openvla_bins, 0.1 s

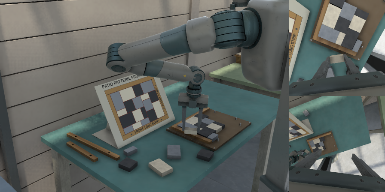R 493 -330 1543, -1 93 37, 94 -12 32, 128. L 216 150 1421, -1 93 38, 98 9 -19, 56. Base. Camera 1628, 1 -93 -38

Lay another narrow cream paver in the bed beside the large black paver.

128 128 128 128 128 128 255 137 127 131 129 114 123 92 128 128 128
